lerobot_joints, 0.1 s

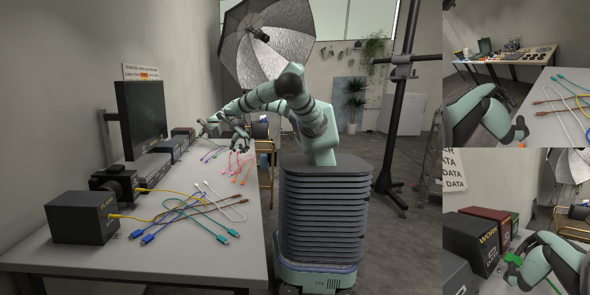R joints 115 44 -110 74 -147 91 -39, 740 -227 49, 66 3 -75, 2 -100 -2, 6, tips 16 26 91, 15 50 92, 5 38 52. L joints 150 81 -136 118 -135 139 -31, 438 408 144, 29 41 -87, 82 -57 0, 10, tips 14 -23 90, 15 -56 92, 5 -37 62. Torso joints 133. Base. Camera 394 1304 423, 11 -96 -27, -99 -11 -2
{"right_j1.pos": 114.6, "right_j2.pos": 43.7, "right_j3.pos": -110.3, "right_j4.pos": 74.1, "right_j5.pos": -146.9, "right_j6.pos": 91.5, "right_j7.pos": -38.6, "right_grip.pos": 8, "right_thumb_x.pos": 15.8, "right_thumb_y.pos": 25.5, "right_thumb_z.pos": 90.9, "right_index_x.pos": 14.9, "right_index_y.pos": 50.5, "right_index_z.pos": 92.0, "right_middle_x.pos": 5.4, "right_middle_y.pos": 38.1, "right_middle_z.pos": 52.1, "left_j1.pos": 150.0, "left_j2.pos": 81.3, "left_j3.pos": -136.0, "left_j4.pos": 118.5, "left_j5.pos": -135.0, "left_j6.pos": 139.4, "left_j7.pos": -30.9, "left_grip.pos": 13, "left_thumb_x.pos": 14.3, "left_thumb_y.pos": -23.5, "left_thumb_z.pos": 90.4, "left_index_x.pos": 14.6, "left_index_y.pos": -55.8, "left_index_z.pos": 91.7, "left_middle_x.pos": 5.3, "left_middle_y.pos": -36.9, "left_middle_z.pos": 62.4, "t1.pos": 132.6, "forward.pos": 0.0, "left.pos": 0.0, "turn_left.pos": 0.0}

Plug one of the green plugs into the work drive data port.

{"right_j1.pos": 114.4, "right_j2.pos": 43.3, "right_j3.pos": -110.3, "right_j4.pos": 73.1, "right_j5.pos": -146.9, "right_j6.pos": 90.5, "right_j7.pos": -39.7, "right_grip.pos": 0, "right_thumb_x.pos": 15.8, "right_thumb_y.pos": 36.9, "right_thumb_z.pos": 85.2, "right_index_x.pos": 17.0, "right_index_y.pos": 38.5, "right_index_z.pos": 85.0, "right_middle_x.pos": 5.4, "right_middle_y.pos": 38.1, "right_middle_z.pos": 52.4, "left_j1.pos": 149.9, "left_j2.pos": 81.3, "left_j3.pos": -136.0, "left_j4.pos": 118.4, "left_j5.pos": -135.0, "left_j6.pos": 139.4, "left_j7.pos": -30.9, "left_grip.pos": 13, "left_thumb_x.pos": 14.6, "left_thumb_y.pos": -23.0, "left_thumb_z.pos": 90.3, "left_index_x.pos": 14.0, "left_index_y.pos": -55.7, "left_index_z.pos": 91.1, "left_middle_x.pos": 5.3, "left_middle_y.pos": -37.0, "left_middle_z.pos": 61.9, "t1.pos": 132.6, "forward.pos": 0.1, "left.pos": 0.0, "turn_left.pos": 0.0}
